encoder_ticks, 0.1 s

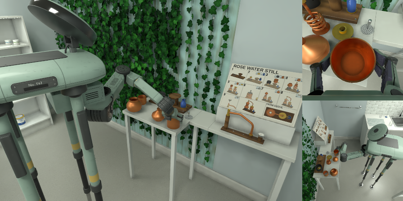R joints -47 103 102 132 126 91 -118, 710 -22 56, 59 32 -74, 49 -87 0, 100. Torso joints 592. Base. Camera -50 -824 724, 52 73 -44, 81 -59 -2
1509,3222,3207,3552,3486,3083,703,100,592,0,0,2048

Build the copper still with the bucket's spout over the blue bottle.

1510,3222,3207,3552,3486,3083,703,81,592,0,0,2048
